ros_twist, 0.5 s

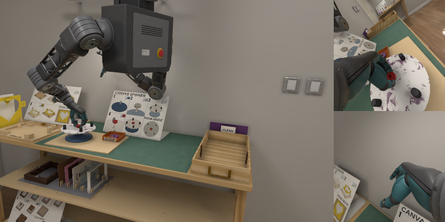R 522 -249 388, 52 5 -85, 50 -83 25, 49, tips 15 3 125, 14 90 125, 6 44 74, -10 40 66. L 442 21 95, 0 -1 -100, 86 50 0, 22, tips 16 -28 123, 23 -66 125, 5 -64 124, -10 -41 62. Base. Camera -767 862 533, 55 -81 -23, -82 -57 5

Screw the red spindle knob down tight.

right_twist: {linear: {x: 0.000, y: 0.000, z: 0.000}, angular: {x: 0.00, y: 0.00, z: 0.00}}
right_gripper: {position: 0.049}
right_thumb: {thumb_x: 0.000, thumb_y: 0.000, thumb_z: 0.000}
right_index: {index_x: 0.000, index_y: 0.000, index_z: 0.000}
right_middle: {middle_x: 0.000, middle_y: 0.000, middle_z: 0.000}
right_ring: {ring_x: 0.000, ring_y: 0.000, ring_z: 0.000}
left_twist: {linear: {x: 0.000, y: 0.000, z: 0.001}, angular: {x: 0.00, y: -0.01, z: -1.66}}
left_gripper: {position: 0.006}
left_thumb: {thumb_x: -0.011, thumb_y: 0.032, thumb_z: 0.016}
left_index: {index_x: 0.004, index_y: -0.018, index_z: 0.009}
left_middle: {middle_x: 0.002, middle_y: -0.018, middle_z: 0.010}
left_ring: {ring_x: 0.000, ring_y: -0.002, ring_z: -0.008}
cmd_vel: {linear: {x: 0.000, y: 0.000}, angular: {z: 0.000}}
